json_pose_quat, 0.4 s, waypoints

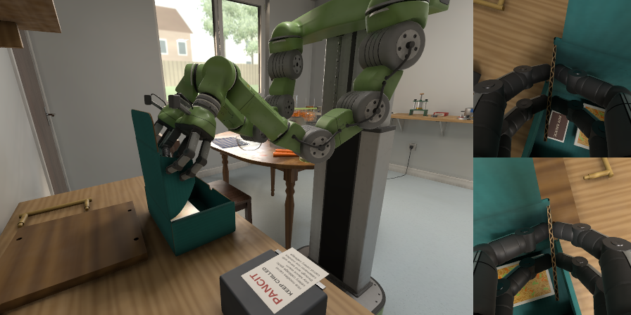R 672 -127 194, 61 -14 -78, -22 -97 0, 0, tips 18 -8 142, 18 6 142, -18 9 143, -18 -6 141. L 663 85 193, 60 19 -77, 30 -95 0, 0, tips 19 7 143, 18 -7 143, -18 -9 144, -18 4 142. Base. Camera 785 536 352, -50 -82 -28, -85 53 -4
{"right": {"position": [0.672, -0.127, 0.194], "rotation": [0.035, 0.937, -0.106, 0.331], "gripper": 0.000, "thumb": [0.018, -0.008, 0.142], "index": [0.018, 0.006, 0.142], "middle": [-0.018, 0.009, 0.143], "ring": [-0.018, -0.006, 0.141]}, "left": {"position": [0.663, 0.085, 0.193], "rotation": [0.053, -0.931, -0.142, -0.332], "gripper": 0.000, "thumb": [0.019, 0.007, 0.143], "index": [0.018, -0.007, 0.143], "middle": [-0.018, -0.009, 0.144], "ring": [-0.018, 0.004, 0.142]}, "base": [0.000, 0.000, 0.000]}

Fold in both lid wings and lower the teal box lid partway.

{"right": {"position": [0.664, -0.124, 0.190], "rotation": [0.029, 0.921, -0.108, 0.373], "thumb": [0.018, -0.004, 0.141], "index": [0.018, -0.003, 0.137], "middle": [-0.018, -0.004, 0.136], "ring": [-0.018, 0.003, 0.137]}, "left": {"position": [0.654, 0.081, 0.189], "rotation": [0.045, -0.917, -0.140, -0.370], "thumb": [0.018, -0.001, 0.139], "index": [0.018, 0.010, 0.135], "middle": [-0.018, 0.009, 0.135], "ring": [-0.018, -0.009, 0.135]}, "base": [0.000, 0.001, 0.000]}
